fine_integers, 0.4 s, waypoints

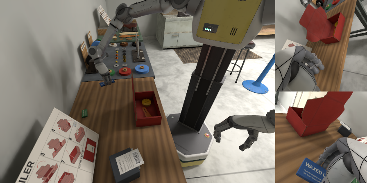R 428 -582 114, -3 3 -100, 38 93 2, 40, tips 13 18 134, 25 73 135, 7 75 135, -11 75 131. L 519 218 243, 26 1 -96, -6 100 0, 59, tips 12 -13 134, 25 -88 135, 7 -88 136, -12 -89 131. Base. Camera 925 111 715, -59 -48 -65, -61 79 -2
42763,-58197,11368,-5989,-30529,-377,3975,1324,1809,13412,2466,7350,13546,657,7457,13512,-1146,7518,13130,51882,21754,24333,-817,28749,82,5940,1238,-1277,13397,2530,-8835,13534,664,-8840,13552,-1157,-8901,13108,0,0,0

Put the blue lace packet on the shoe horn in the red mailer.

30167,-50360,11541,-12482,-28553,-488,2516,1373,3308,13214,2404,6636,13409,645,7183,13439,-1139,7211,13091,51820,21768,24353,-821,28742,48,5956,1196,-1312,13392,2534,-8853,13535,658,-8820,13561,-1154,-8920,13110,3,2,0
